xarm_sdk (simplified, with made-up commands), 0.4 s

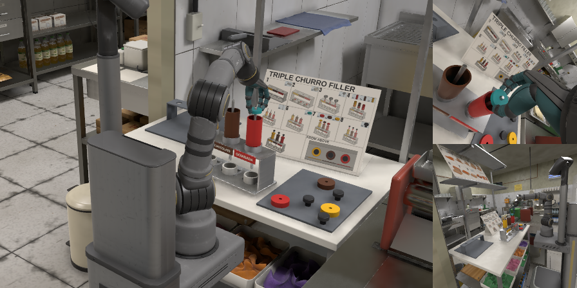R 447 64 263, 0 0 -100, 98 -19 0, 33, tips 12 17 104, 20 62 105, 6 63 105. Base. Camera -981 -808 890, 74 53 -41, 59 -81 3
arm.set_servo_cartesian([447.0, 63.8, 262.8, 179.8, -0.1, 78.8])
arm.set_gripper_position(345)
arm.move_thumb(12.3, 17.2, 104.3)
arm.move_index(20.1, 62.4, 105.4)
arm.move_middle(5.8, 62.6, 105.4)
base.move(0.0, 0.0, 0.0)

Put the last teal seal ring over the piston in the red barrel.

arm.set_servo_cartesian([446.3, 64.3, 245.2, 179.8, -0.1, 78.8])
arm.set_gripper_position(187)
arm.move_thumb(12.7, 22.3, 103.5)
arm.move_index(19.5, 58.9, 105.0)
arm.move_middle(5.9, 61.0, 105.0)
base.move(0.0, -0.2, 0.0)
